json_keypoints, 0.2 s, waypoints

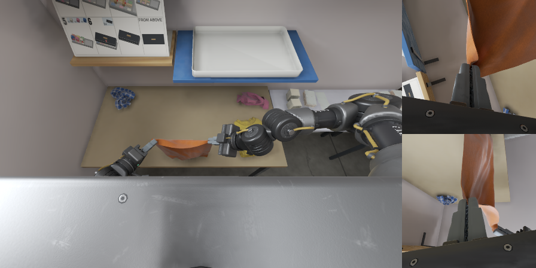R 360 -42 1043, 30 60 -74, -95 18 -25, 2. L 353 195 1039, 80 -47 -39, -12 51 -85, 2. Base. Head 0 64. Camera 112 0 1616, 44 0 -90, 0 -100 0
{"right": {"points": [323.9, -114.6, 1132.0, 370.6, -44.4, 1046.0, 350.0, -40.5, 1040.7]}, "left": {"points": [257.4, 251.0, 1085.5, 351.8, 200.7, 1030.0, 354.4, 189.7, 1048.6]}, "base": [0.0, 0.0, 0.000], "head": [0.001, 1.116]}

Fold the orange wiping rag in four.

{"right": {"points": [323.7, -114.7, 1131.8, 369.6, -44.3, 1045.6, 350.6, -40.7, 1040.7]}, "left": {"points": [257.4, 250.9, 1085.5, 351.9, 200.2, 1030.7, 354.2, 190.1, 1047.8]}, "base": [-0.1, 0.0, 0.000], "head": [0.001, 1.115]}
